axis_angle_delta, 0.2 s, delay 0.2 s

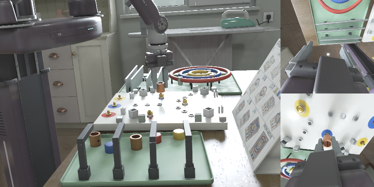R 353 192 85, 0 0 -100, -82 -58 0, 30. L 174 529 251, 0 0 -100, 0 -100 0, 94. Base. Camera 767 -855 383, -41 87 -28, 91 41 -7

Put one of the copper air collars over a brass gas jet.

right position: 0.1 0.0 -0.2; rotation: 0.55 -0.28 0.79 0.3; gripper: 0.0
left position: 0.0 0.0 0.0; rotation: 0.88 -0.47 0.02 0.1
base: 0.0 0.0 0.0
